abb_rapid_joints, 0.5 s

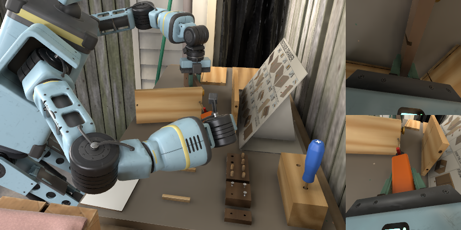R joints 76 65 -48 93 -49 60 -93, 543 -277 89, 21 87 -45, 95 -7 31, 42. L joints 132 6 -103 73 104 -82 -30, 559 -6 107, -1 0 -100, 100 -8 -1, 15. Torso joints 343. Base. Camera 263 -1046 551, 18 87 -46, 98 -20 0
T_ROB_R: MoveAbsJ [75.8,64.5,-48.1,92.7,-49.1,59.5,-93.3], vmax, fine, tool0;
T_ROB_R: g_MoveTo 41.8;
T_ROB_L: MoveAbsJ [132.3,6.3,-102.8,73.4,104.2,-82.1,-29.5], vmax, fine, tool0;
T_ROB_L: g_MoveTo 14.9;
Set_torso [342.6];
Set_base [0.0,0.0,0.0];

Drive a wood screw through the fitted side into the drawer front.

T_ROB_R: MoveAbsJ [75.4,65.1,-47.5,92.3,-48.4,60.4,-93.5], vmax, fine, tool0;
T_ROB_R: g_MoveTo 31.9;
T_ROB_L: MoveAbsJ [132.2,5.6,-102.3,73.6,104.3,-81.0,-29.2], vmax, fine, tool0;
T_ROB_L: g_MoveTo 0.0;
Set_base [0.0,0.1,0.0];
